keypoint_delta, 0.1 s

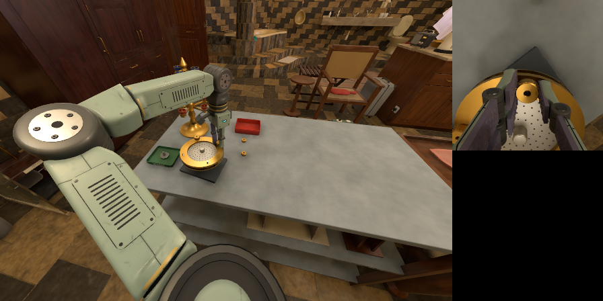R -27 403 474, 0 100 0, 50 0 -87, 23. Base. Head -3 44. Camera 524, 0 69 72, 100 0 0

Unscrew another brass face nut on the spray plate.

R500501500495500509505500491 B500500500 E500500
